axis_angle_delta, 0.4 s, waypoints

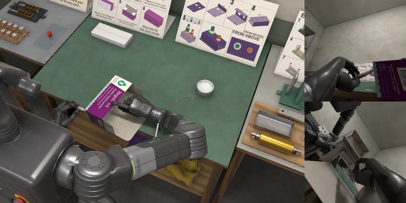R 445 -64 850, 18 82 -54, -25 57 78, 0, tips 32 78 95, 28 109 121, 5 40 64, -10 38 59, -22 37 54. L 359 115 844, 93 -31 -18, -30 -42 -86, 9, tips 15 -35 124, 24 -58 125, 6 -59 125, -10 -42 56, -22 -42 51. Base. Camera -232 -493 1976, 54 24 -81, 42 -91 1

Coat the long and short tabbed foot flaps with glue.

right position: 0.1 -0.1 -0.7; rotation: -0.96 -0.25 -0.15 1.5; thumb: 0.0 0.0 0.1; index: 0.0 -1.8 0.5; middle: 0.0 0.0 0.0; ring: 0.0 0.0 0.0; little: 0.0 0.0 0.0
left position: -0.1 -0.5 0.0; rotation: -0.63 0.72 -0.29 0.1; gripper: 0.0; thumb: 0.3 -1.1 -0.3; index: -0.1 0.4 -0.1; middle: 0.0 0.5 -0.2; ring: 0.0 0.1 0.1; little: 0.1 0.1 0.1
base: 0.0 0.0 0.0
